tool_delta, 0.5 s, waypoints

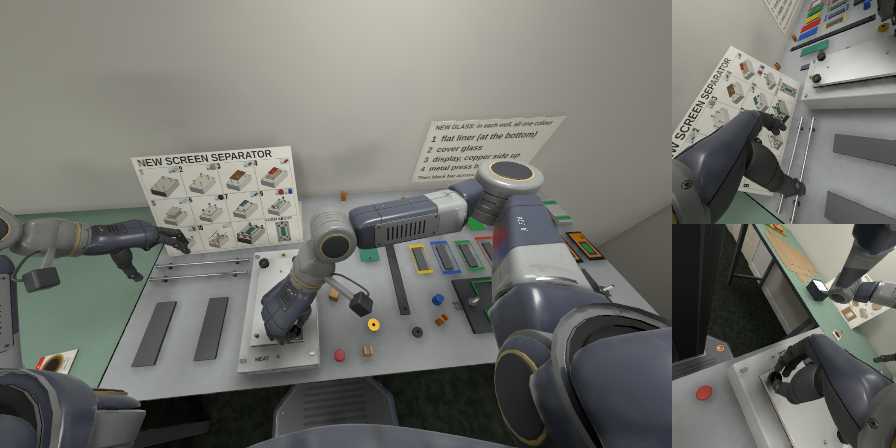R -84 488 117, 0 100 -1, -77 0 -64, 10, tips 15 34 125, 24 59 125, 7 59 125, -10 40 66, -22 39 60. L -393 449 247, 0 100 0, -69 0 -72, 86, tips 15 4 125, 23 -97 126, 7 -97 125, -10 -40 66, -22 -39 60. Base. Head -6 52. Camera 622, 0 78 62, 100 0 0

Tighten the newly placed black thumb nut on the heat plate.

R499500501500500379499t500500500m500500500r500500499l500500500 L500501500499500499499t500500500i500500500m500501500r500500500l500500500 B501500500
